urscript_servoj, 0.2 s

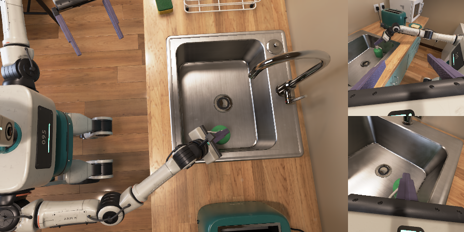R joints 82 4 -60 45 -124 55 9, 782 -4 156, 68 35 -65, 46 -89 0, 0. L joints 21 104 15 102 -22 77 -28, 365 268 420, 32 -82 -47, -86 -46 21, 128. Torso joints 214. Camera 573 -99 1094, 1 18 -98, 100 -6 0
servoj([1.4229, 0.0750, -1.0541, 0.7783, -2.1668, 0.9512, 0.1540]) # right
rq_move(255) # right
servoj([0.3612, 1.8093, 0.2704, 1.7844, -0.3900, 1.3371, -0.4944]) # left
rq_move(0) # left
set_torso([0.214])

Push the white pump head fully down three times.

servoj([1.4654, 0.0434, -1.0497, 0.7108, -2.1354, 1.0009, 0.1236]) # right
servoj([0.3523, 1.8162, 0.2748, 1.7795, -0.3838, 1.3365, -0.4992]) # left
